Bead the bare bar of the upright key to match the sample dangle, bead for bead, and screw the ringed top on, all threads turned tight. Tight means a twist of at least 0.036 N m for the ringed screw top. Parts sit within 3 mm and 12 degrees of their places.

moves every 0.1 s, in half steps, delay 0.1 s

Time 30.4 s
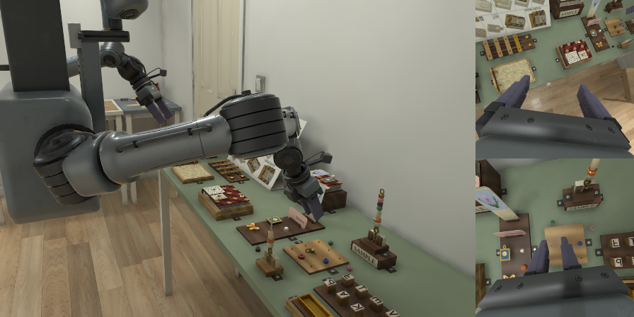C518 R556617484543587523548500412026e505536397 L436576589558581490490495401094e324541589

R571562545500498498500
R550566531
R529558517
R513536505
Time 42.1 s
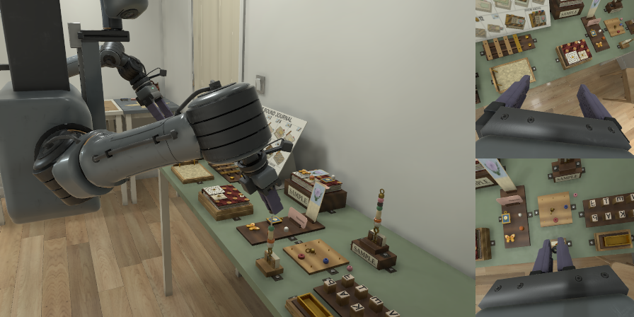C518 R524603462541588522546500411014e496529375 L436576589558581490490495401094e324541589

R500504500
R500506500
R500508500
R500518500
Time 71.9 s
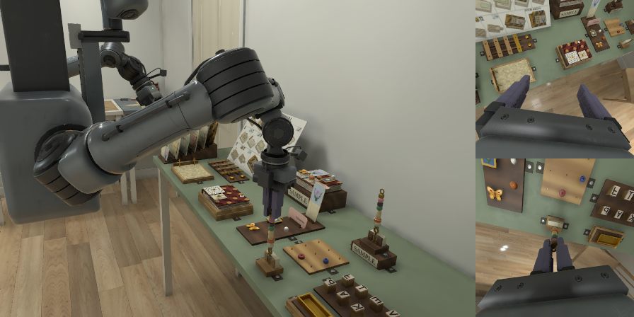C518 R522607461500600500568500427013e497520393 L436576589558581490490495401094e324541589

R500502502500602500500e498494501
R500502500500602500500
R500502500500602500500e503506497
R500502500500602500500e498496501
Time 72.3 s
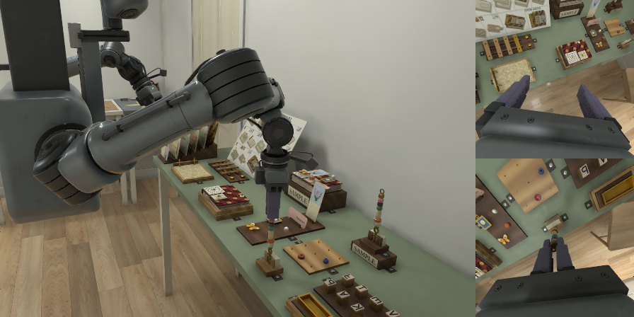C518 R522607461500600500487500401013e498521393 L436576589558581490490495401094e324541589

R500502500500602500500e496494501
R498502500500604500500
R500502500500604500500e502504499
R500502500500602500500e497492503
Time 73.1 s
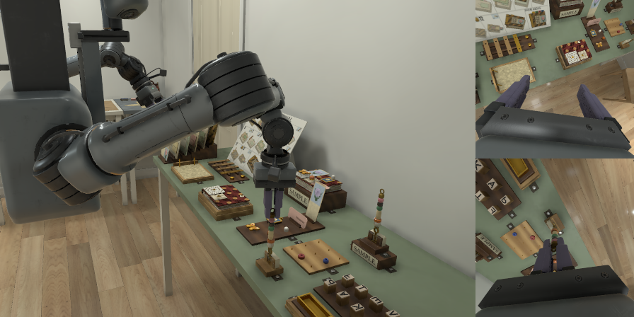C518 R522607461500600500401500513013e498520393 L436576589558581490490495401094e324541589

R498502500500604500500
R498502500500602500500
R500502500500596500500e502506499
R500502500500586500500e495490505
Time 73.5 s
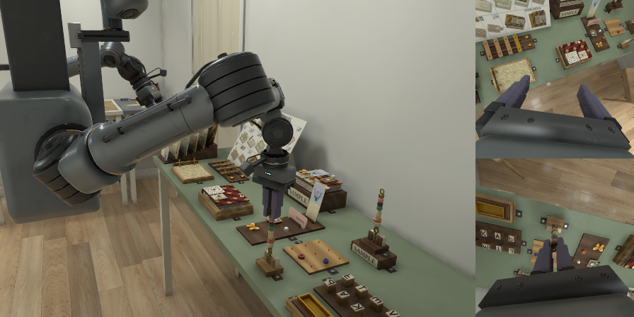C518 R522607461500600500438500579013e498521393 L436576589558581490490495401094e324541589

R500502500500562500500
R500502500500528500500
hold
hold
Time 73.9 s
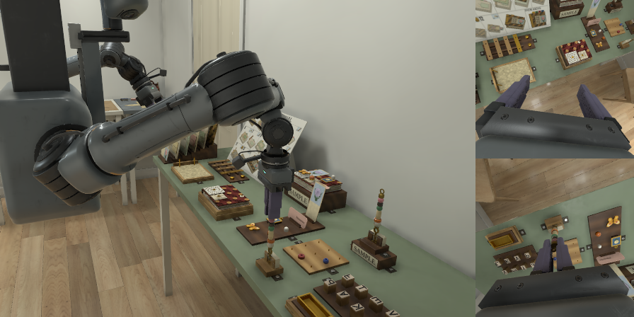C518 R522607461500600500471500596013e498521393 L436576589558581490490495401094e324541589

R498502500500500500510
R498502500500500500509
hold
hold
hold
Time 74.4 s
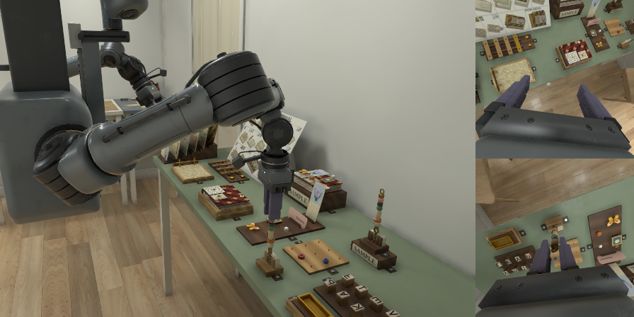C518 R522608461500600500472500596023e498521393 L436576589558581490490495401094e324541589

hold
R501498502500494500500
R500500502500466500500
R500500502500436500500e495486505
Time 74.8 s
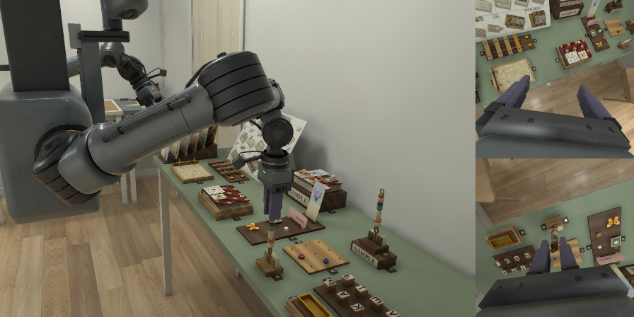C518 R522608461500600500466500594022e498521393 L436576589558581490490495401094e324541589

R500500500500416500500
R500500500500404500500
R500500500500398500500e490482506
R500500500500396500500
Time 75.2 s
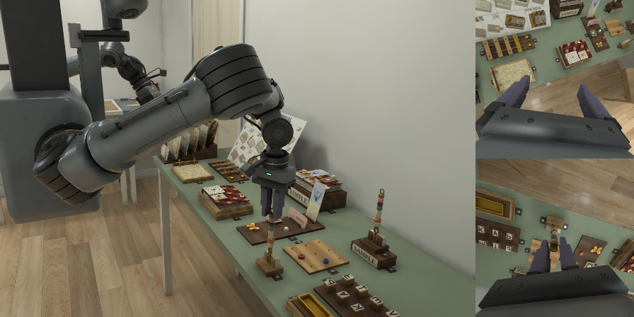C518 R521608461500600500415500553022e497518394 L436576589558581490490495401094e324541589

R500500500500398500500
R500500500500398500500
R500500500500398500500e498498500
R500500500500398500500
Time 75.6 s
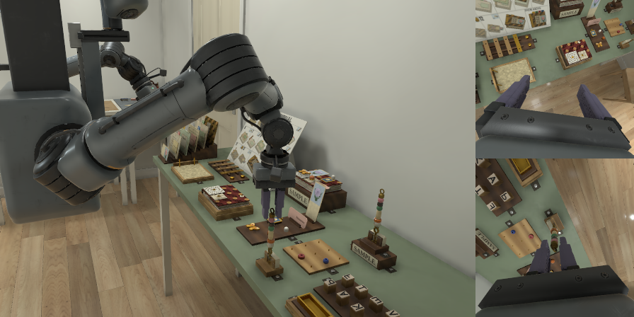C518 R521608461500600500405500468022e495515395 L436576589558581490490495401094e324541589

R500500500500396500500e500500498
R500498500500396500500
R500500498500398500500
R500500500500398500500e500504498
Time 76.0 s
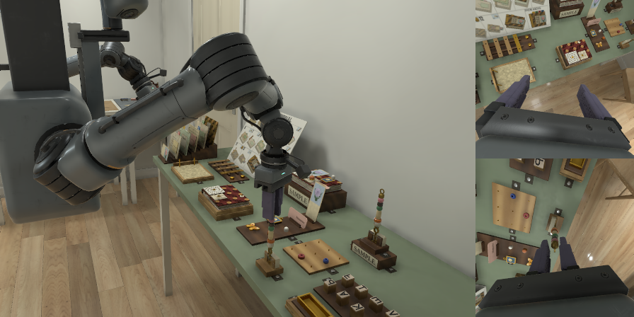C518 R521608461500600500447500415022e495515395 L436576589558581490490495401094e324541589

R500500500500398500500
R500500500500396500500
R500498500500396500500e502502499
R500500500500398500500
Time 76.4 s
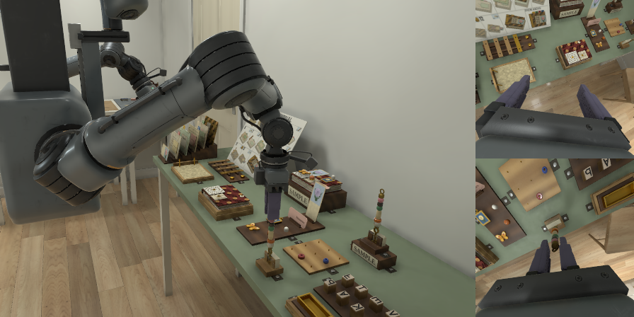C518 R521607461500600500532500405022e495515395 L436576589558581490490495401094e324541589

R500502500500398500500
R500500500500398500500e500502498
R500500500500396500500
R500500500500398500500
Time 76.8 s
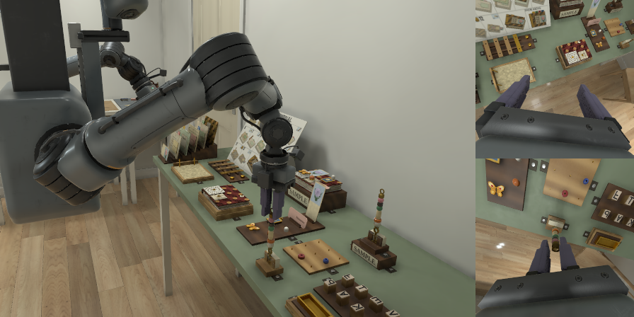C518 R521608461500600500590500456022e495515395 L436576589558581490490495401094e324541589

R500500500500398500500e503504497
R500500500500396500500
R502500500500398500500
R500500500500400500500e500502498
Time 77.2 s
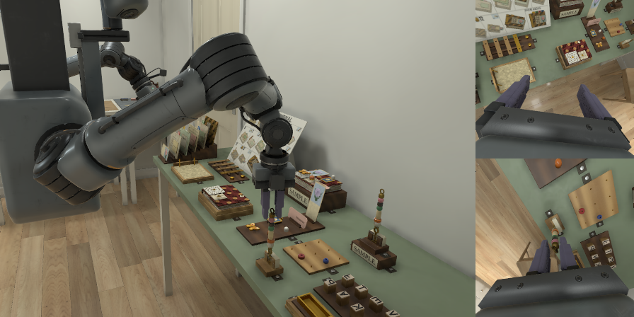C518 R522608461501600500595499532022e495514395 L436576589558581490490495401094e324541589

R500500500500408502500e505512495
R500500500500422502500
R500500500500454500500
R500500500
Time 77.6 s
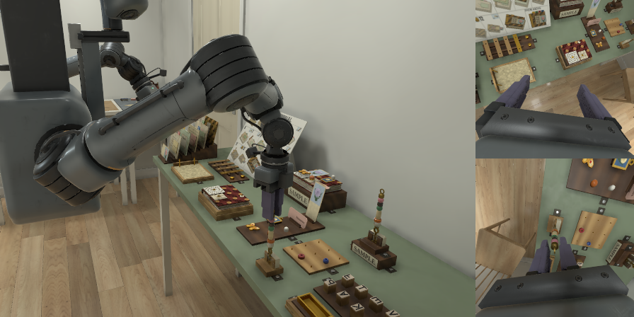C518 R522608461500600500565500576022e495515395 L436576589558581490490495401094e324541589

hold
hold
R500500500500500500486
hold
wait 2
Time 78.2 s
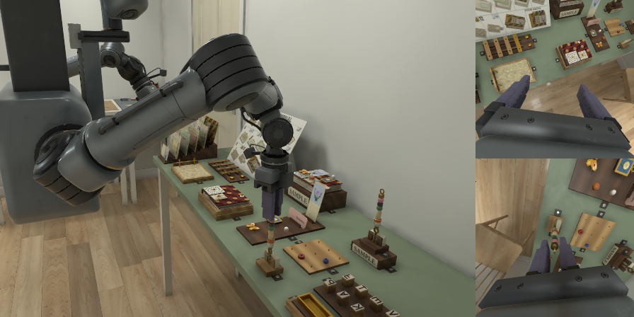C518 R521608461500600500563500578017e495515395 L436576589558581490490495401094e324541589

hold
hold
R500500500500518500500
R500500498500550500500
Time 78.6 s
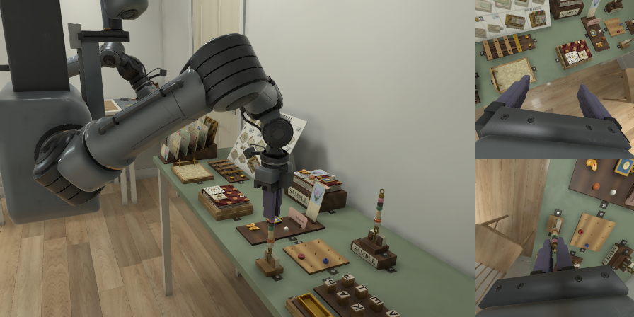C518 R521608461500600500563500578013e495515395 L436576589558581490490495401094e324541589

R500500498500576500500
R500500498500592500500
R500500500500600500500e507510498
R500500500500602500500
